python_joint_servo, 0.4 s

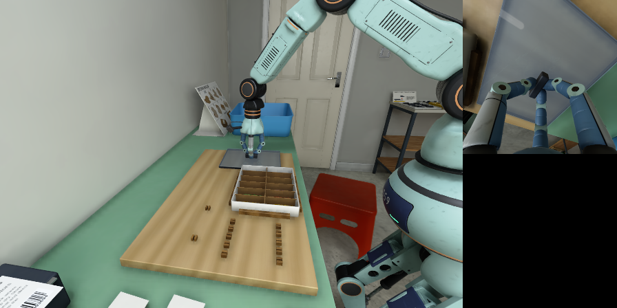R joints 22 40 94 5 38 62, 484 -201 846, 0 0 -100, 5 -100 0, 11, tips 0 -14 146, 9 9 145, -10 9 145. Torso joints 274. Base. Camera 378 592 1181, 21 -90 -39, -97 -22 -2
arm.servo_j([0.377, 0.700, 1.638, 0.084, 0.672, 1.084])
arm.gripper.move(0.011)
arm.move_thumb(0.000, -0.014, 0.146)
arm.move_index(0.009, 0.009, 0.145)
arm.move_middle(-0.010, 0.009, 0.145)
torso.move(0.274)
base.move(0.000, 0.000, 0.000)

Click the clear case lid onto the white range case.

arm.servo_j([0.377, 0.668, 1.640, 0.075, 0.702, 1.089])
arm.gripper.move(0.018)
arm.move_thumb(0.000, 0.012, 0.130)
arm.move_index(-0.016, -0.011, 0.123)
arm.move_middle(0.015, -0.011, 0.123)
